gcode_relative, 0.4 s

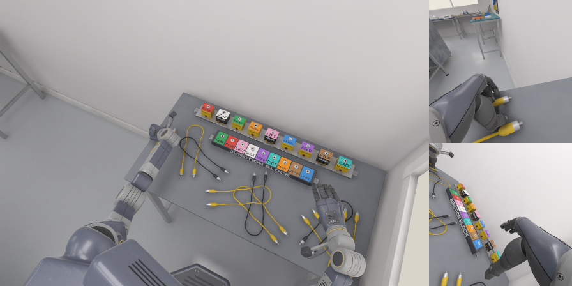R 540 -299 236, 52 9 -85, 68 57 47, 96, tips 15 -12 123, 21 106 124, 4 106 125, -13 107 122, -28 104 102. L 671 462 -1, 50 7 -87, 13 -99 -1, 11, tips 17 -29 106, 17 -65 108, 6 -43 75, -10 -40 66, -21 -39 60. Base. Camera 116 -141 1236, 42 24 -87, 45 -89 -3

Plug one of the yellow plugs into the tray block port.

T1 G91 G1 X-0.3 Y-0.2 Z0.1
T2 G91 G1 X0.1 Y-0.6 Z-4.5 A0.0 B0.0 C0.0 S10.8
